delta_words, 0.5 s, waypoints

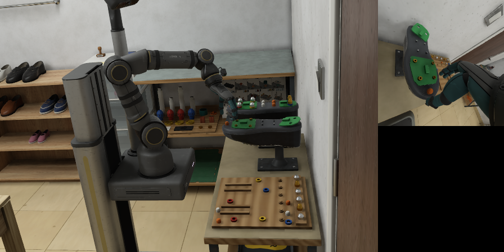R 78 580 1489, 0 100 0, 53 0 -85, 64, tips 13 2 104, 18 78 106, 4 80 105. Base. Camera 790, -4 38 92, 99 11 0

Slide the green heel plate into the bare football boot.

R right 68 up 22 near 12 tipnear 5 ccw 43 tipright 2 close 39t500521500i500481499m500478500 B500500500
